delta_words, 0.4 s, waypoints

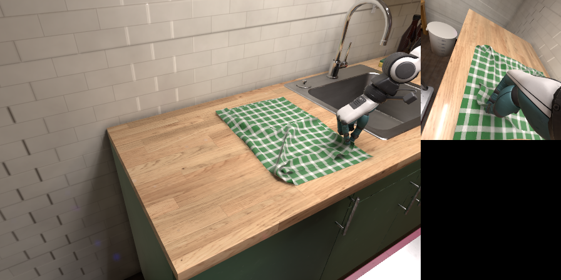R 420 505 719, 14 99 0, -99 14 -6, 0, tips 14 42 124, 17 52 126, 7 44 63, -10 43 56. Camera 555, 0 57 82, 100 0 0

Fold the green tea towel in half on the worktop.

R right 26 down 1 near 7 cw 2 tipright 3t503518493i503482492m500500500r500499500
